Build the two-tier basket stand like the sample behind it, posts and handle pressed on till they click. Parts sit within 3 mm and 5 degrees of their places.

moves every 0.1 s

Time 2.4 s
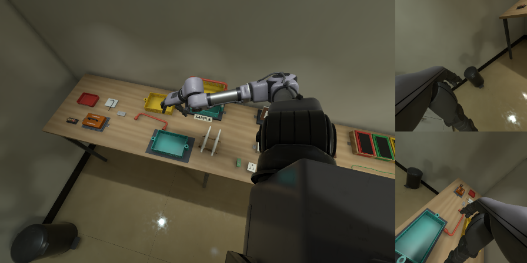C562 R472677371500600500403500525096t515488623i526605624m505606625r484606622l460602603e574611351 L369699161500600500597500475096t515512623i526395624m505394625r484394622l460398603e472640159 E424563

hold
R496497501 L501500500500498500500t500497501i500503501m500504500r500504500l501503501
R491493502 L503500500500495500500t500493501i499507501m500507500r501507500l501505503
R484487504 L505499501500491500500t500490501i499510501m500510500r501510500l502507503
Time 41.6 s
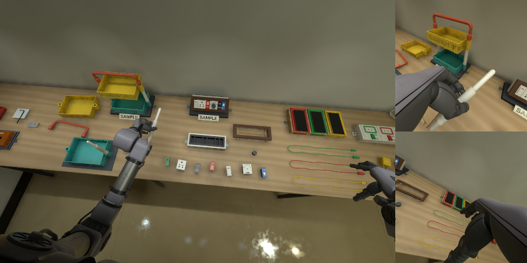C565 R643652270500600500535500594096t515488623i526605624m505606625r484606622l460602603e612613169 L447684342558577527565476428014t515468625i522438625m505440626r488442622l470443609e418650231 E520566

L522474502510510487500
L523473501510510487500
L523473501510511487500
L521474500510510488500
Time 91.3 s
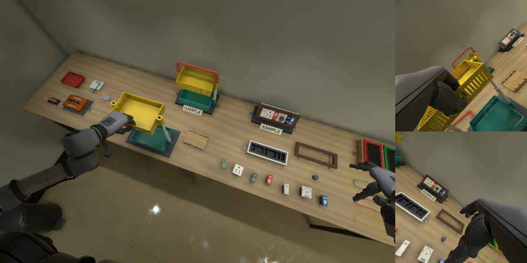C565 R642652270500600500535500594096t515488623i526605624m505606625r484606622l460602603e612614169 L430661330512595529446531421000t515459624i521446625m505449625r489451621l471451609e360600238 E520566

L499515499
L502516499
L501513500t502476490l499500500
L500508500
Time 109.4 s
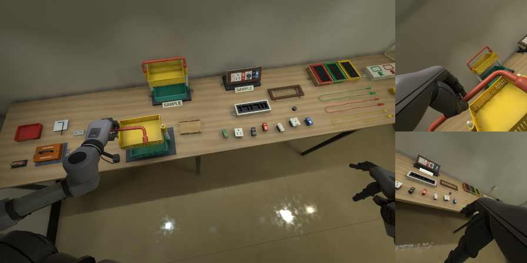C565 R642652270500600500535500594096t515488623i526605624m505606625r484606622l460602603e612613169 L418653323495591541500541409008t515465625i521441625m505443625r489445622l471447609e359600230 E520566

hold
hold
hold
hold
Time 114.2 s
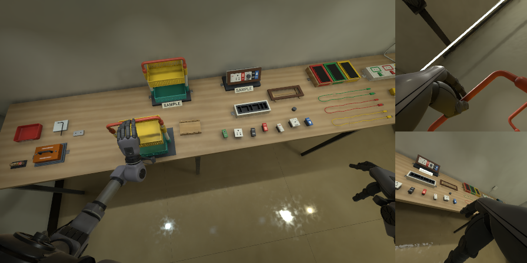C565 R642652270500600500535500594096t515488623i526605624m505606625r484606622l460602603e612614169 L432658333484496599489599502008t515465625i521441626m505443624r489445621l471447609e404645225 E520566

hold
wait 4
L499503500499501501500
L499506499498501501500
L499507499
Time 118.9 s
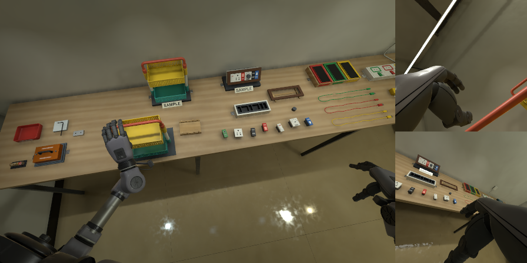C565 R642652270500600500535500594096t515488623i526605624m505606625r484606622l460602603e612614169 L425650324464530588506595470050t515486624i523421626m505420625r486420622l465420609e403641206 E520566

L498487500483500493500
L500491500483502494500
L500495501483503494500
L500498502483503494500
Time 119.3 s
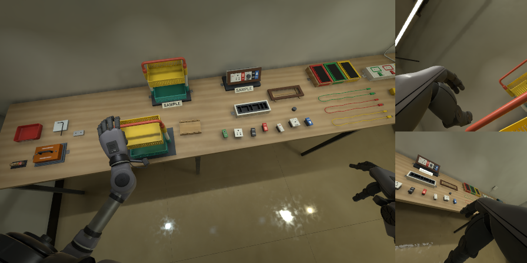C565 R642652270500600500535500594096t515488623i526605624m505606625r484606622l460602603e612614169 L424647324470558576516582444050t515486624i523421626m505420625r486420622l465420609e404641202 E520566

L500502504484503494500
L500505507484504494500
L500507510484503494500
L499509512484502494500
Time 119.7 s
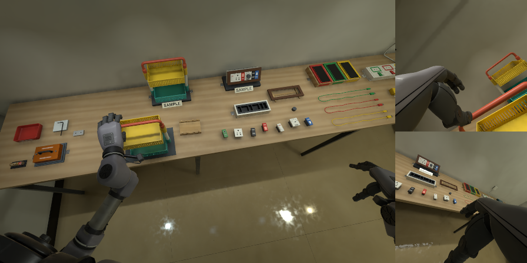C565 R642652270500600500535500594096t515488623i526605624m505606625r484606622l460602603e612614169 L425649326479576561519565426050t515486624i523421626m505420625r486420622l465420609e406642205 E520566

L501510513484502494500
L503509514483503493500
L506506514482503494500
L508505513482504495500
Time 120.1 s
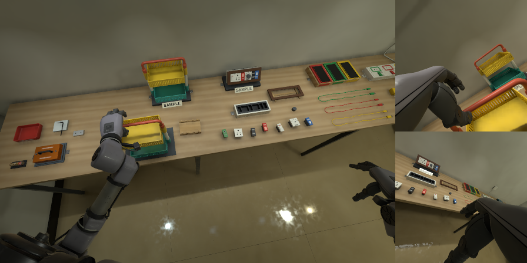C565 R642652270500600500535500594096t515488623i526605624m505606625r484606622l460602603e612614169 L426653331489590541521543412050t515486624i523421626m505420625r486420622l465420609e406645218 E520566

L511503510482505495500
L510503508484506496500
L508510507488505498500
L504520505492503499500
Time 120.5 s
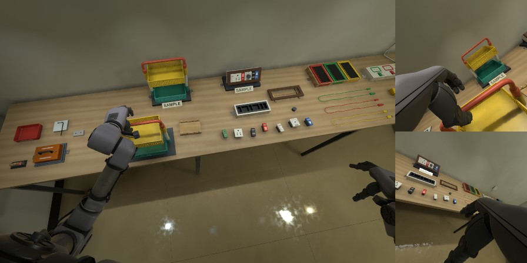C565 R642652270500600500535500594096t515488623i526605624m505606625r484606622l460602603e612614169 L431656334497598521515521403050t515486624i523421626m505420625r486420622l465420609e406646231 E520566

L502528504
L499534505
L499537505500500500500
L499536505
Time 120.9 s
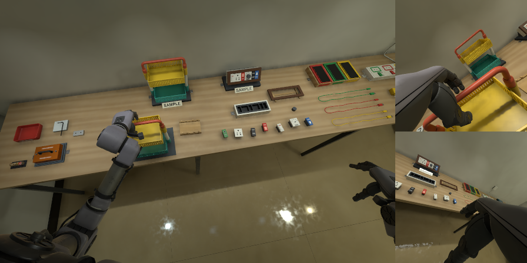C565 R642652270500600500535500594096t515488623i526605624m505606625r484606622l460602603e612614169 L431669336497598517514517403050t515486624i523421626m505420625r486420622l465420609e409647229 E520566

L499533505
L499531504
L499524502
L500519499
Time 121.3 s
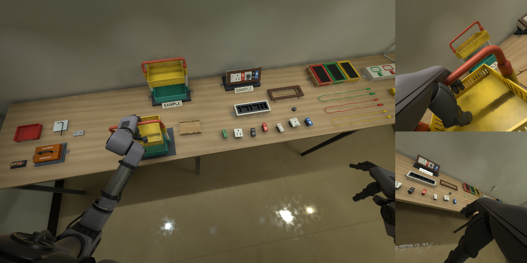C565 R642652270500600500535500594096t515488623i526605624m505606625r484606622l460602603e612614169 L430682338497598517514517403050t515486624i523421626m505420625r486420622l465420609e412648227 E520566

L500515497
L500517495
L501521493
L501524492
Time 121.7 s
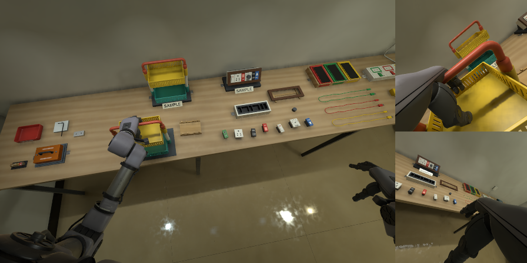C565 R642653271500600500535500594096t515488623i526605624m505606625r484606622l460602603e612614169 L430684338496598519513519403050t515486624i523421626m505420625r486420622l465420609e414649226 E520566

L501525492
hold
hold
L501517493
L501510495t500498500i500502500m500502500r500502500l501503500
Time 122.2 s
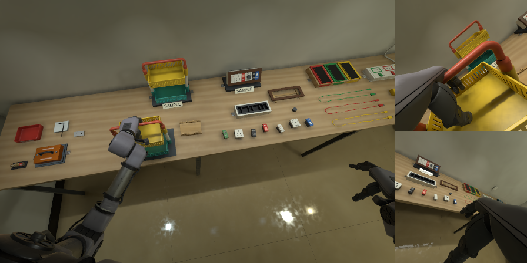C565 R642653271500600501535500594096t515488623i526605624m505606625r484606622l460602603e612614169 L430683338496598518513519403050t515486624i523421626m505420625r486420622l465420609e414649226 E520566

L501500497t500495500i500505500m500505500r500505500l501506500
L501488498i499506500m500505500l501506500
L501475498t500496500i499506500m500505500r500505500l501506500
L500465497t500496500i500505500m500505500r500505500l501504500
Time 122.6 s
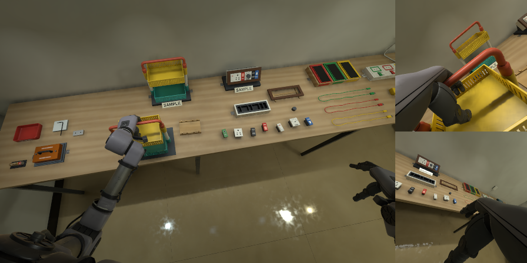C565 R643652270500600500535500594096t515488623i526605624m505606625r484606622l460602603e612613169 L431678337497599517514517402040t515481624i523427626m505426625r487425622l466427609e412648228 E520566

L500466496m500505500r500505500
L500472496t500496500
L501480497t500499500i500502500m500501500
L501487499t501495499i500504499m500502499
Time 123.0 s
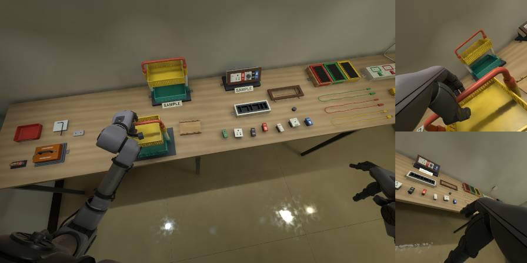C565 R642652270500600500535500594096t515488623i526605624m505606625r484606622l460602603e612613169 L431667336497598518514518403032t515478624i523430626m505430625r487430622l467429609e408647230 E520566

L500493499t500498500i500500499m500501500
L500498500i500499500m500500501
L500500500m500499500
Li500500501m500502500r500502500l500502500
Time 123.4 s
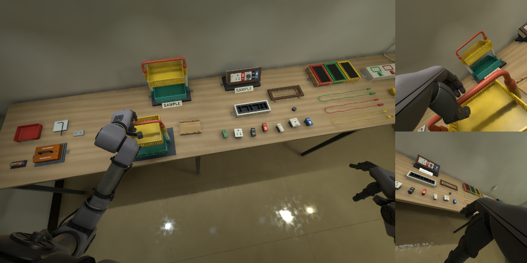C565 R642652270500600500535500594096t515488623i526605624m505606625r484606622l460602603e612614169 L431665335497598517514518403030t515476624i522431625m505431626r487430622l467429609e408647230 E520566

Lt500496500i500504500m500506499r500505500l501505500
Li499506500m500505500r500505500
Lt500496500i499506500m500505500r500505500l501504500
Lt500496500i499506500m500505500r500505500l501504500
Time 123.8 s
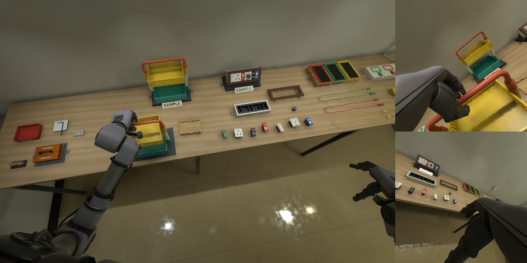C565 R642652270500600500535500594096t515488623i526605624m505606625r484606622l460602603e612614169 L431665335497598517514518403021t515472624i522436626m505436625r488436622l468434609e408647230 E520566

Li499506500m500505500r500505500l501504500
Lt500496500i499506499m500505500r500505500l501504500
Lt500496500i499506499m500505500r500505500l501504500
Lt500496500i500503500m500505500r500505500l501504500
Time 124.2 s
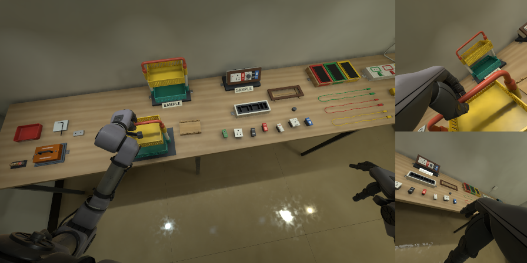C565 R642652270500600500535500594096t515488623i526605624m505606625r484606622l460602603e612614169 L431665336497598517514518403011t515468624i521442625m505442626r488442622l469439609e408647230 E520566

Lt500501500i500501500m500501500r501506500l501504500
Lt500495499i500502499r500501499l501506500
Lt501491497i500504498m500501498r500502499l501505500
Lt501487496i500505498m500503498r500503499
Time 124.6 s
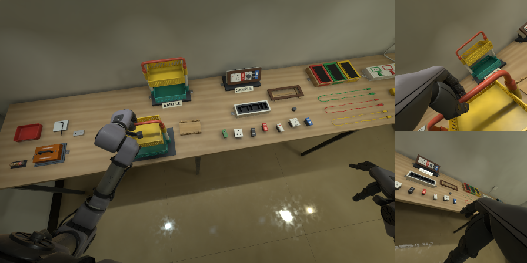C565 R642652270500600500535500594096t515488623i526605624m505606625r484606622l460602603e612614169 L431665336497598517514518403009t515467624i521443625m505443625r488443622l470445609e408647230 E520566

L500498500r500502499
L500496500i499506498m500504499r500503499l500501500
L500494500
L500494500m500503499r500502499l500501500
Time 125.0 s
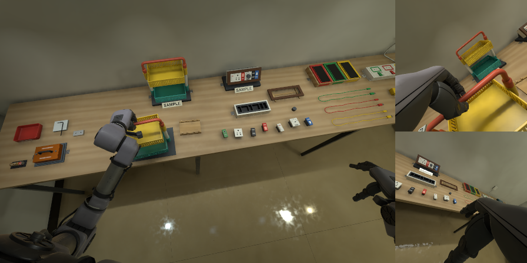C565 R642652270500600500535500594096t515488623i526605624m505606625r484606622l460602603e612614169 L431664335497598517514517403008t515466624i521443625m505444625r488444622l471447609e408647231 E520566

L500496501
hold
L500498500
hold
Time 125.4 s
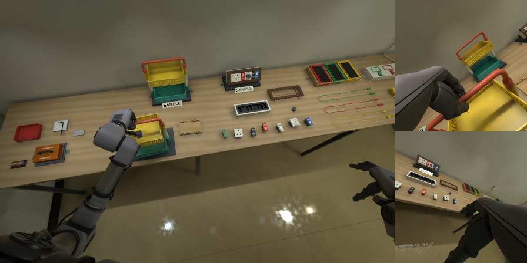C565 R643652270500600500535500594096t515488623i526605624m505606625r484606622l460602603e612614169 L431663335497598517514518403008t515466624i521443625m505444625r488444621l471448609e407647231 E520566

L500498500
hold
hold
hold
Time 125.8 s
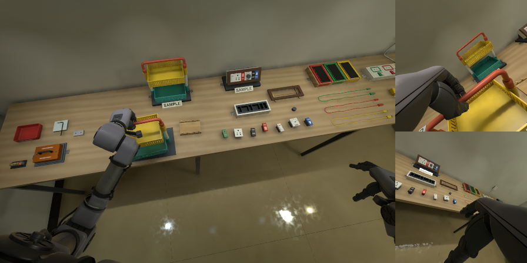C565 R643652270500600500535500594096t515488623i526605624m505606625r484606622l460602603e612614169 L431663335497598517514518403008t515466624i521443625m505444625r488444621l471448609e407647231 E520566

hold
hold
L500501500
L500503500
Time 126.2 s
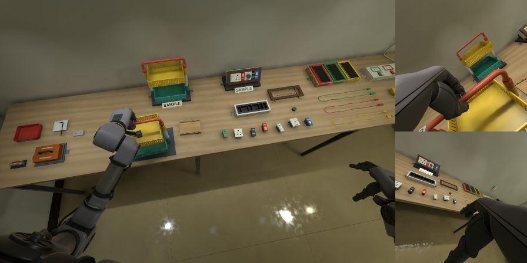C565 R642652270500600500535500594096t515488623i526605624m505606625r484606622l460602603e612614169 L431663335497598517514518403008t515466624i521443625m505444625r488444621l471448609e408647231 E520566

L500504500
L500504500t500492498i500505498m500502499r500501500
Lt500497500i500502500m500501500r500501500
L500501500t500501500i500499500m500499500r500499500
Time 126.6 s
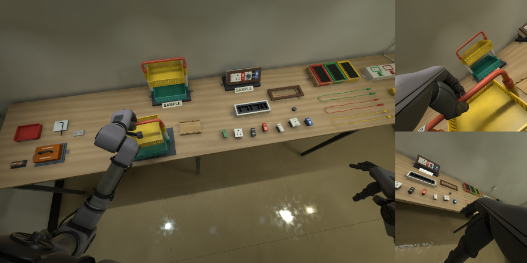C565 R642652270500600500535500594096t515488623i526605624m505606625r484606622l460602603e612614169 L431664335497598517514518403009t515467624i521443625m505444625r488444622l471448609e408647230 E520566

Ll500499500
Li500498500m500498500r500498500l500498500
Lt501500499r500498500
Lt501502500i500497500m500496500r500497500l499496500
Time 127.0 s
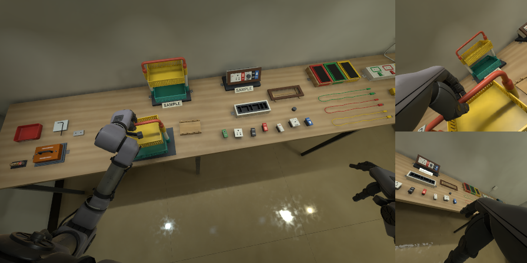C565 R642652270500600500535500594096t515488623i526605624m505606625r484606622l460602603e612614169 L431665335497598517514518403013t515470624i521441625m505442625r488442622l470446609e408647230 E520566

Lt501506500i501492500m500492500r499492500l498492500
Lt500510500i501489500m500489500r499489500l497487500
Lm500490500r499489500
Lt499504500l498491500
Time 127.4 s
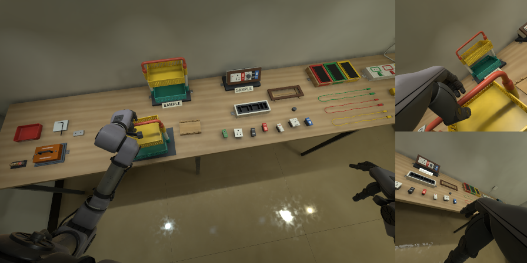C565 R642652270500600500535500594096t515488623i526605624m505606625r484606622l460602603e612614169 L431665335497598517514518403033t515479624i522431625m505430625r487430622l468433609e408647230 E520566

Lt500499500i500498500l499494500
L500499500
L500493500t500502500i500496500m500496500r500496500l499495500
L500486500l499496500
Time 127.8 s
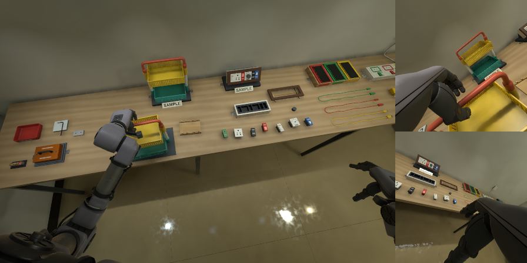C565 R643652270500600500535500594096t515488623i526605624m505606625r484606622l460602603e612614169 L431663335497598517514518403036t515479624i523428625m505427625r487427622l466427609e408647231 E520566

L501478497
L501474493
L503474483
L504480474
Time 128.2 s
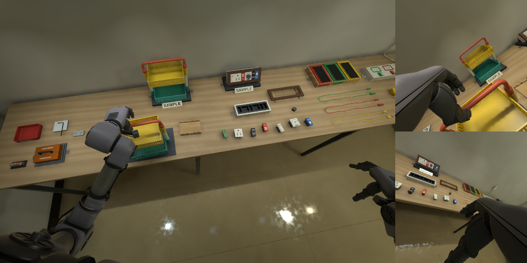C565 R642652270500600500535500594096t515488623i526605624m505606625r484606622l460602603e612614169 L432653330497598518514518403040t515480624i523426625m505425625r487425622l466425609e406646232 E520566

L505487472
L504490476
L503493484
L502496489
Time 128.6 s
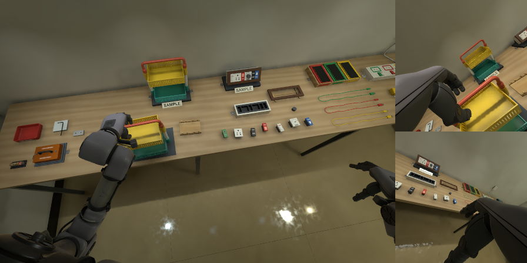C565 R643652270500600500535500594096t515488623i526605624m505606625r484606622l460602603e612614169 L433649322497598518514518403040t515480624i523426625m505425625r487425622l466425609e409647226 E520566

L501498495
hold
hold
hold
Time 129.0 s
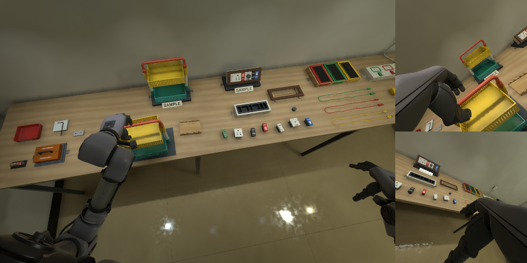C565 R642652270500600500535500594096t515488623i526605624m505606625r484606622l460602603e612614169 L433648321497598517514518403040t515480624i523426625m505425625r487425622l466425609e410647225 E520566

hold
hold
hold
hold
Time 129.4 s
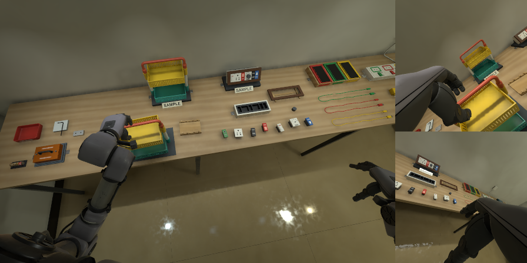C565 R642652270500600500535500594096t515488623i526605624m505606625r484606622l460602603e612614169 L433648321497598517514518403040t515480624i523426625m505425625r487425622l466425609e410647225 E520566

hold
hold
hold
hold
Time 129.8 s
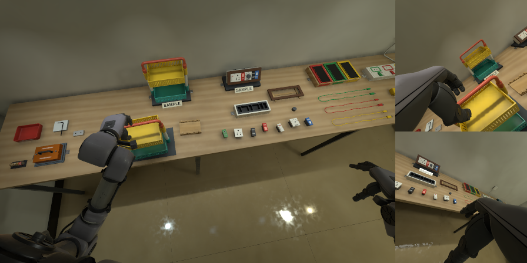C565 R642652270500600500535500594096t515488623i526605624m505606625r484606622l460602603e612614169 L433648321497598517514518403040t515480624i523426625m505425625r487425622l466425609e410647225 E520566

done
